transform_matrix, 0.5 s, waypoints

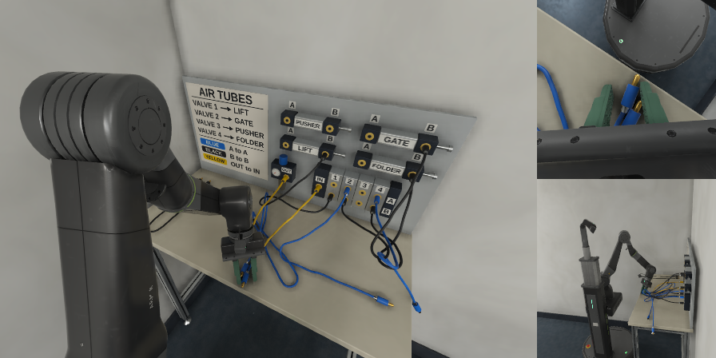R 79 -357 815, -25 32 -91, 79 62 0, 32. Base. Head -63 37. Camera -131 -79 1417, 36 -71 -60, -89 -45 0
matrix: -0.566 0.785 -0.251 0.079 0.718 0.619 0.319 -0.357 0.406 0.000 -0.914 0.815; gripper: 0.032
base: 0.000 0.000 0.000
head: -1.101 0.648

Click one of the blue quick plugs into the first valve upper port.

matrix: -0.565 0.785 -0.252 0.083 0.716 0.619 0.321 -0.361 0.409 0.001 -0.913 0.815; gripper: 0.000
head: -1.098 0.648
